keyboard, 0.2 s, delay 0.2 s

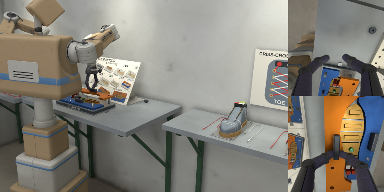R -340 487 1872, -4 100 -7, -62 -8 -78, 7, tips 0 -12 145, 0 12 146. L -646 432 1965, 0 100 0, 39 0 92, 30, tips 0 23 146, 0 -23 147. Base. Camera 593, 0 28 96, 100 0 0

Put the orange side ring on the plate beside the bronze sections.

R> f3 x7
